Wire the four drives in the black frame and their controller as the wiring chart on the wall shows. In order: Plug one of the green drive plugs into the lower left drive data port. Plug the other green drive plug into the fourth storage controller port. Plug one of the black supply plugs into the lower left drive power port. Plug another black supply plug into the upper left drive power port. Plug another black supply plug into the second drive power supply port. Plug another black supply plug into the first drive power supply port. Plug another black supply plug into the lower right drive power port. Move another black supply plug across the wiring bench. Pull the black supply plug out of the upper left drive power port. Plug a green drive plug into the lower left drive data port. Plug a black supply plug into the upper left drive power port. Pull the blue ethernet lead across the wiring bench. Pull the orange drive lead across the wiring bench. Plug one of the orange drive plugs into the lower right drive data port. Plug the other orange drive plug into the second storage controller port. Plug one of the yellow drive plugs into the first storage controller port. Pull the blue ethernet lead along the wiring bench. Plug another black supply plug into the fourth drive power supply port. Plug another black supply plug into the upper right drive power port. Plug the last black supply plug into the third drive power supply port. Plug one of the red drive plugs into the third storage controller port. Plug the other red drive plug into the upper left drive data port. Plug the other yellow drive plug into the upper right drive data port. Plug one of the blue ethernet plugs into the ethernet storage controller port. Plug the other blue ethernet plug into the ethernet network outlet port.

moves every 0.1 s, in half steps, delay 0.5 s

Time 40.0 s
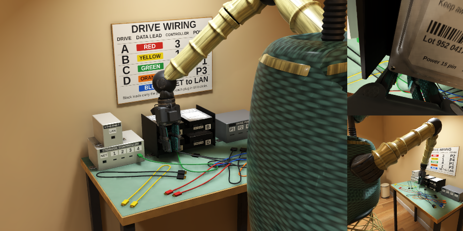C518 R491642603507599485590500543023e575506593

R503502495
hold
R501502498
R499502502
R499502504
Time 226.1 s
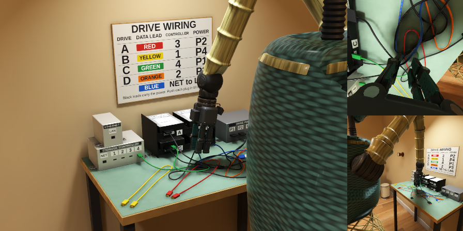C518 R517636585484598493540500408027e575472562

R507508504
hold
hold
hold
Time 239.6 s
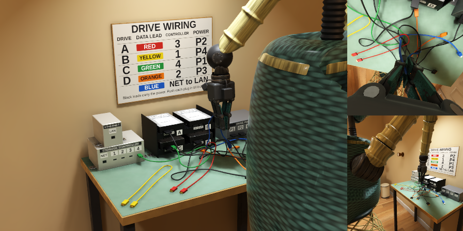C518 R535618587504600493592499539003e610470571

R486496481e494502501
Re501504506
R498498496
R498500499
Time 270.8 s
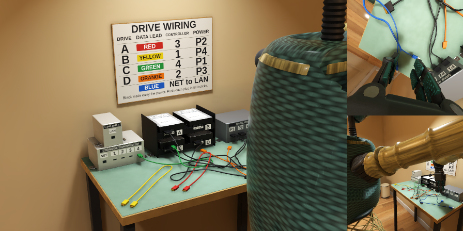C518 R583625614510599510429500571040e690532589

R443516393496520502500e412464536
R440522398496520502500e398468539
R443528415498516503500e398476536
R452530435498510503500e409484529
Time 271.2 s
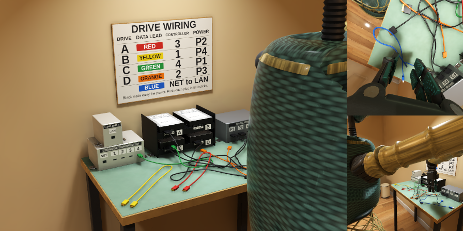C518 R578624597508599507439499579040e687529590

R465524455496506502500e433496523
R475518472497504501500e453502517
R487510487499502502500
R496504495
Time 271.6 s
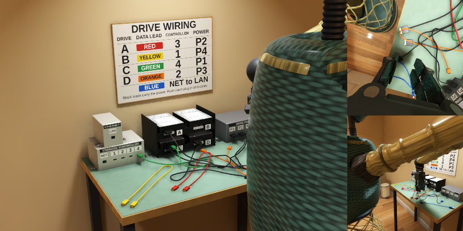C518 R566628574507600505452500588040e668521598

hold
hold
hold
hold
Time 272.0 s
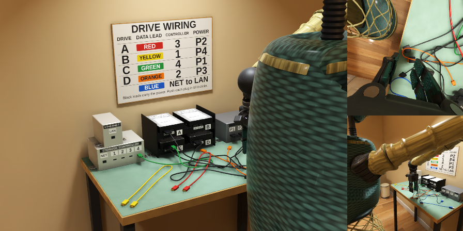C518 R558633564507600503457500591040e652519603

hold
hold
R505518496502500497486
R512534493503500492476
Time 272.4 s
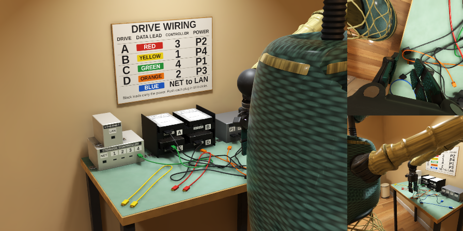C518 R558633563506600503458500591040e651519603

R513544492503500492500
R512546493503500495496e469520515
R510536495503500495500e477520514
R507524497
R501512498
hold
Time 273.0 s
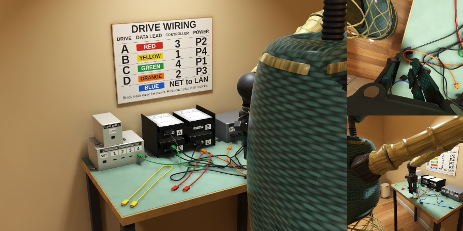C518 R559637563509600504458500591018e648520604

hold
hold
R500504500
R500510500
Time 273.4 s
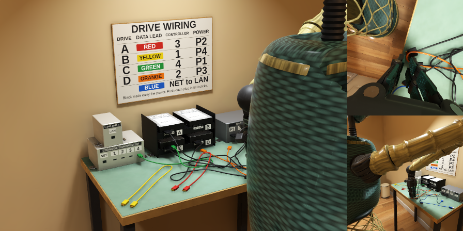C518 R561645561513599506458500591014e643524607

R499512497
R499510497
R500510500
R500512500
hold
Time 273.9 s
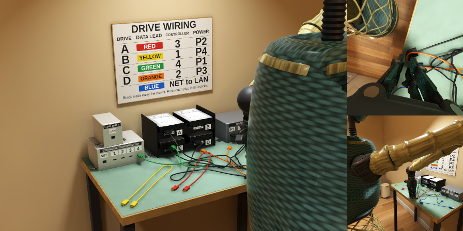C518 R561646562513599506458500591014e642524607

hold
R498500499500500500486
R500500500
R500498500
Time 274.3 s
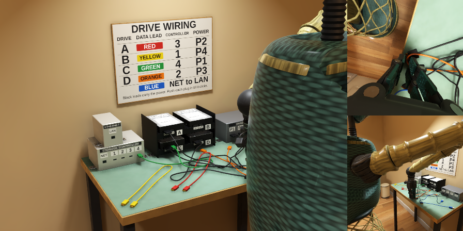C518 R561648561513599506458500591014e641525608

hold
hold
hold
hold
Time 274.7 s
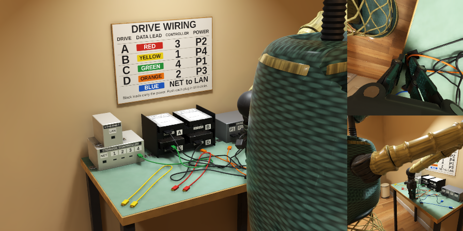C518 R561650561512599506458500591014e640526608

R499476497
R499450494e519472486
R497448493e517472485
R496472495e505486492
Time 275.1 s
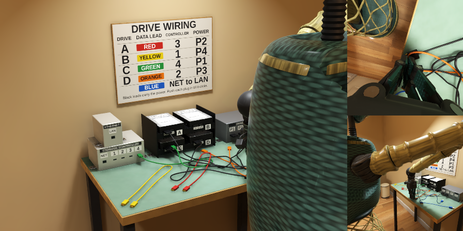C518 R561649561512599506458500591003e640526608

hold
hold
hold
hold
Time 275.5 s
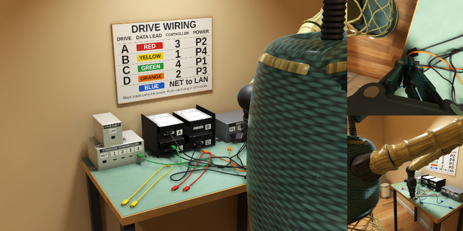C518 R561642561512599506458500591003e643522607

R487482501
R473460501500502500500
R460438495500506500500e477462485
R450426489501510498500e471456486
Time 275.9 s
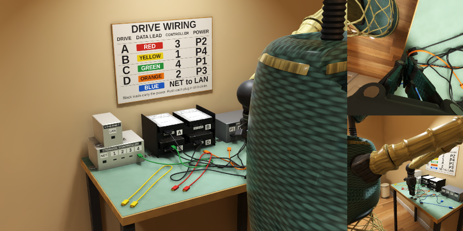C518 R561641560513599506458500591003e643520606

R446418484500514500500e470450480
R449420479498516499500e469450478
R450420477498518499500e469452478
R449420476500520500500e468452476
